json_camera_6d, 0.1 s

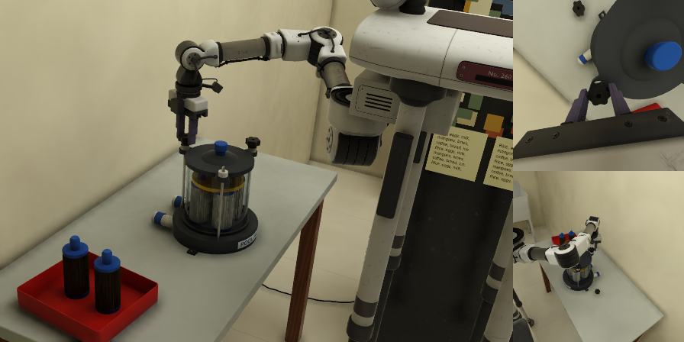R -190 -92 1576, -10 89 44, 70 38 -61, 38. Base. Camera 880, 9 -90 -43
{"arm": {"position": [-0.190, -0.092, 1.576], "rotation": [0.707, -0.250, 0.661, 0.700, 0.379, -0.605], "gripper": 0.038}, "base": [0.000, 0.000, 0.000]}

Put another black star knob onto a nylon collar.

{"arm": {"position": [-0.190, -0.092, 1.576], "rotation": [0.740, -0.230, 0.632, 0.664, 0.398, -0.633], "gripper": 0.001}, "base": [0.000, 0.000, 0.000]}
